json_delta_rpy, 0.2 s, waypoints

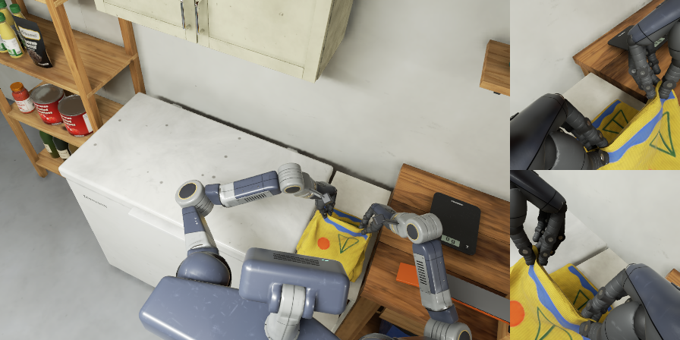R 508 -100 170, -13 27 -95, 89 45 1, 1, tips 17 35 126, 23 50 126, 9 52 127, -13 48 122, -28 49 109. L 506 22 171, -11 -30 -95, -93 37 -1, 0, tips 15 -37 125, 22 -52 126, 5 -52 127, -13 -48 121, -27 -49 109. Base. Camera -236 -25 1211, 59 24 -77, 44 -90 5

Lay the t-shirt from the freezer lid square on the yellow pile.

{"right": {"position": {"x": 10.8, "y": 1.0, "z": -7.6}, "rotation": {"roll": 0.2, "pitch": 2.0, "yaw": -0.5}, "grip": 0.00, "thumb": {"thumb_x": 2.7, "thumb_y": 36.2, "thumb_z": -17.0}, "index": {"index_x": -4.0, "index_y": -18.5, "index_z": -8.9}, "middle": {"middle_x": -3.7, "middle_y": -12.3, "middle_z": -6.4}, "ring": {"ring_x": 0.2, "ring_y": -0.3, "ring_z": 0.1}, "little": {"little_x": 0.3, "little_y": 0.8, "little_z": 0.0}}, "left": {"position": {"x": 11.0, "y": 0.6, "z": -8.2}, "rotation": {"roll": 0.2, "pitch": 1.9, "yaw": 0.0}, "thumb": {"thumb_x": 4.0, "thumb_y": -34.1, "thumb_z": -16.5}, "index": {"index_x": -2.9, "index_y": 21.5, "index_z": -9.8}, "middle": {"middle_x": -0.1, "middle_y": 11.0, "middle_z": -5.7}, "ring": {"ring_x": 0.2, "ring_y": 0.5, "ring_z": -0.3}, "little": {"little_x": 0.1, "little_y": -0.7, "little_z": 0.0}}, "base": {"forward": 0.0, "left": 0.2, "turn_left": 0.0}}
